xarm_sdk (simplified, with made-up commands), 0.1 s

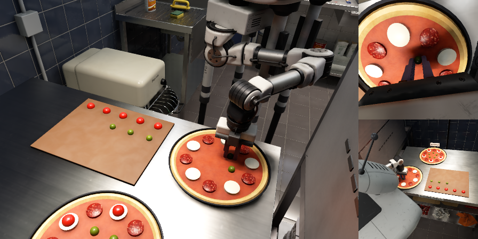R 516 333 28, 0 1 -100, -49 87 1, 19. Base. Camera 1020 640 614, -52 -58 -63, -76 64 4
arm.set_servo_cartesian([515.7, 332.7, 27.5, 179.7, 0.2, -150.6])
arm.set_gripper_position(148)
base.move(0.0, 0.0, 0.0)

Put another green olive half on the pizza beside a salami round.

arm.set_servo_cartesian([515.4, 332.6, 27.0, 179.6, 0.3, -150.6])
arm.set_gripper_position(264)
base.move(-0.1, 0.0, 0.0)
